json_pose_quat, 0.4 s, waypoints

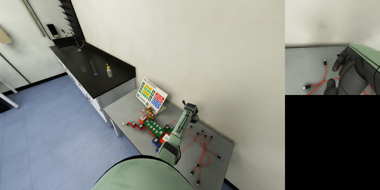R 595 -421 200, 14 20 -97, 8 -98 -19, 12, tips 22 34 129, 24 78 131, 8 52 90, -13 49 80. Base. Head 0 44. Camera 112 0 987, 72 0 -69, 0 -100 0
{"arm": {"position": [0.595, -0.421, 0.200], "rotation": [0.097, -0.992, -0.033, -0.072], "gripper": 0.012, "thumb": [0.022, 0.034, 0.129], "index": [0.024, 0.078, 0.131], "middle": [0.008, 0.052, 0.090], "ring": [-0.013, 0.049, 0.080]}, "base": [0.000, 0.000, 0.000], "head": [0.000, 0.767]}

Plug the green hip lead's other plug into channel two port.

{"arm": {"position": [0.605, -0.457, 0.206], "rotation": [0.019, -0.971, 0.192, -0.138], "thumb": [0.023, 0.034, 0.129], "middle": [0.008, 0.053, 0.089], "ring": [-0.013, 0.048, 0.079]}, "base": [0.000, 0.000, -0.001]}
